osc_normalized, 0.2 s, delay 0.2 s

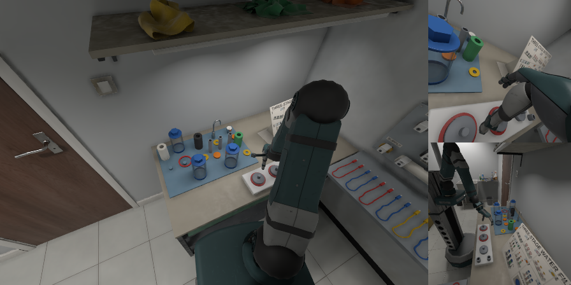R 489 -201 149, 0 -1 -100, 89 -45 0, 96, tips 15 -9 124, 24 103 125, 6 103 125. Base. Head -10 49. Camera 17 159 893, 65 -11 -75, -17 -98 0

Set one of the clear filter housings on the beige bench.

[0.052, 0.257, 0.150, -0.005, -0.001, 0.148, -1.00, 0.000, 0.000, 0.000, 0.000, 0.000, 0.000, 0.000, 0.000, 0.000, 0.000, 0.000, 0.000, 0.000, 0.000]
